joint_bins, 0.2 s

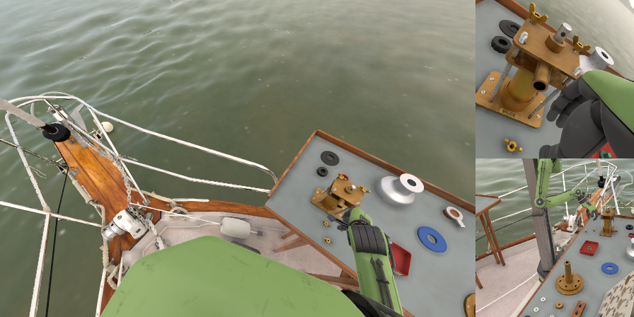R joints -19 30 125 -76 47, 376 -315 127, 1 -3 -100, 87 -50 3, 32, tips 15 23 124, 23 70 125, 6 70 125, -10 41 66. Torso joints 920. Base. Camera 115 23 772, 52 19 -83, 34 -94 0

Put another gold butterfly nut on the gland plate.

129 117 106 152 115 83 128 128 128 128 128 128 128 128 128 128 128 128 128 128 128 128
